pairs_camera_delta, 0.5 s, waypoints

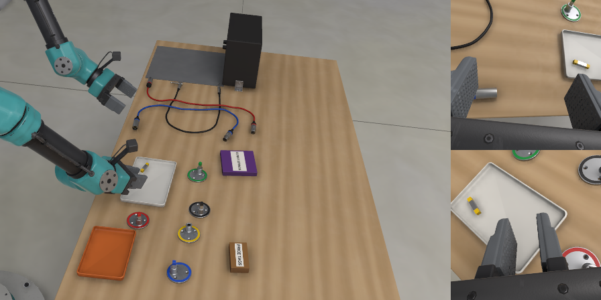R -234 73 1261, 57 14 81, 64 54 -54, 25. L -307 -156 1471, 79 57 22, -18 56 -81, 94. Camera 949, 9 -78 -62

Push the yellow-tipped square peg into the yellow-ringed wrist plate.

R: position x=-1 y=-54 z=+100 rotation rx=+1.3 ry=-16.4 rz=-12.9 | L: position x=+0 y=+0 z=+0
